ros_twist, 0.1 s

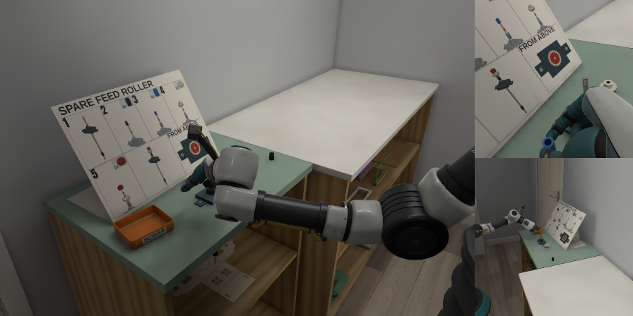R 618 -401 82, 72 -7 -69, -9 -100 0, 1, tips 15 35 124, 16 58 125, 7 45 63, -10 43 56, -22 42 51. Base. Camera 376 288 524, 15 -88 -46, -99 -17 -1

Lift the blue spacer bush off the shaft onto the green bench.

twist: {linear: {x: 0.026, y: 0.053, z: -0.157}, angular: {x: 0.00, y: 0.00, z: 0.00}}
gripper: {position: 0.000}
thumb: {thumb_x: 0.000, thumb_y: 0.000, thumb_z: 0.000}
index: {index_x: 0.000, index_y: 0.000, index_z: 0.000}
middle: {middle_x: 0.000, middle_y: 0.000, middle_z: 0.000}
ring: {ring_x: 0.000, ring_y: 0.000, ring_z: 0.000}
little: {little_x: 0.000, little_y: 0.000, little_z: 0.000}
cmd_vel: {linear: {x: 0.000, y: 0.000}, angular: {z: 0.00}}
